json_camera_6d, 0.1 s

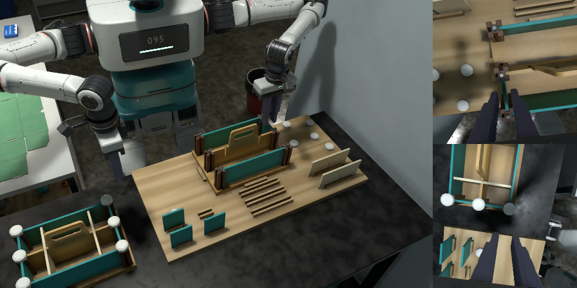R -261 70 991, -2 69 72, -43 -66 62, 22. L 175 -82 1260, -2 70 72, -90 30 -31, 22. Base. Camera 986, 2 -69 -72
{"right": {"position": [-0.261, 0.070, 0.991], "rotation": [-0.901, 0.300, -0.314, -0.434, -0.657, 0.617], "gripper": 0.022}, "left": {"position": [0.175, -0.082, 1.260], "rotation": [0.431, 0.655, -0.621, -0.902, 0.296, -0.314], "gripper": 0.022}, "base": [0.000, 0.000, 0.000]}

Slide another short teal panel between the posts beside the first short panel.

{"right": {"position": [-0.261, 0.070, 0.991], "rotation": [-0.901, 0.300, -0.314, -0.434, -0.657, 0.617], "gripper": 0.022}, "left": {"position": [0.171, -0.104, 1.221], "rotation": [0.391, 0.668, -0.634, -0.920, 0.267, -0.286], "gripper": 0.022}, "base": [0.000, 0.000, 0.000]}
